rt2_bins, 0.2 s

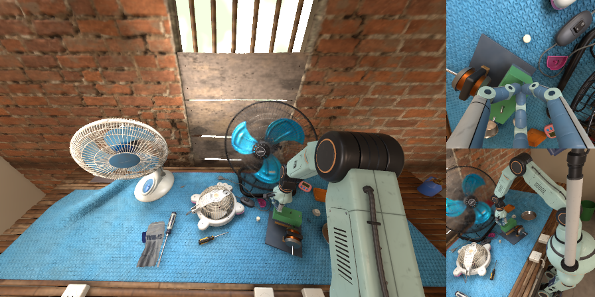R 496 -69 858, 0 0 -100, 96 -29 0, 0, tips 0 -9 144, 6 6 145, -6 4 144. Base. Camera 58 211 1569, 80 1 -60, 1 -100 0

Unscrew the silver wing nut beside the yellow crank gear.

0 128 129 128 128 128 213 255 128 128 128 129 129 128 128 128 128 128 128 128
